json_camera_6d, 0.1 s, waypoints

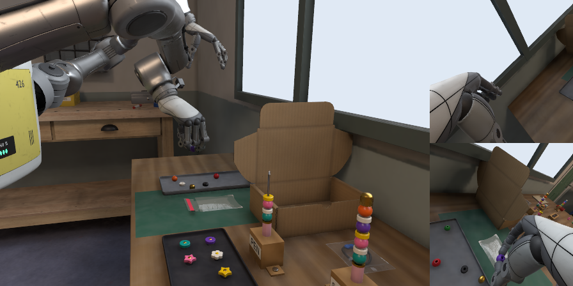R -56 19 813, 9 94 32, 73 16 -67, 3, tips 17 36 122, 19 63 123, 7 48 68, -11 46 60. L -33 -277 1104, -1 97 23, -100 0 -2, 104, tips 9 10 133, 25 -112 135, 6 -113 135, -11 -113 131. Camera 323, 0 -97 -23
{"right": {"position": [-0.056, 0.019, 0.813], "rotation": [0.681, -0.288, 0.674, 0.728, 0.157, -0.668], "gripper": 0.003, "thumb": [0.017, 0.036, 0.122], "index": [0.019, 0.063, 0.123], "middle": [0.007, 0.048, 0.068], "ring": [-0.011, 0.046, 0.060]}, "left": {"position": [-0.033, -0.277, 1.104], "rotation": [0.020, 0.227, -0.974, -1.000, -0.001, -0.021], "gripper": 0.104, "thumb": [0.009, 0.010, 0.133], "index": [0.025, -0.112, 0.135], "middle": [0.006, -0.113, 0.135], "ring": [-0.011, -0.113, 0.131]}}

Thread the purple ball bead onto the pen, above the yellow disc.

{"right": {"position": [-0.046, 0.008, 0.732], "rotation": [0.519, -0.315, 0.795, 0.853, 0.119, -0.509], "gripper": 0.000, "thumb": [0.018, 0.043, 0.120], "index": [0.020, 0.056, 0.120], "middle": [0.007, 0.048, 0.067], "ring": [-0.011, 0.045, 0.062]}, "left": {"position": [-0.034, -0.276, 1.104], "rotation": [0.020, 0.229, -0.973, -1.000, 0.000, -0.021], "gripper": 0.104, "thumb": [0.009, 0.010, 0.133], "index": [0.025, -0.112, 0.135], "middle": [0.006, -0.113, 0.135], "ring": [-0.011, -0.113, 0.131]}}
